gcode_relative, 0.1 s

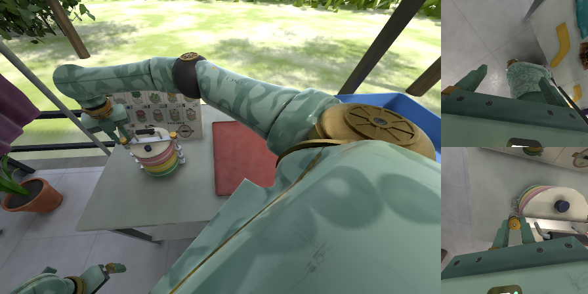R 604 -98 989, 1 0 -100, -38 -92 -1, 23. L 343 218 769, 0 0 -100, 0 -100 0, 110. Base. Head -50 52. Camera 110 -58 1385, 40 -47 -78, -76 -65 0

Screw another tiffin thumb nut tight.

T1 G91 G1 X0.0 Y0.0 Z0.0 A0.0 B0.0 C0.0 S34.2
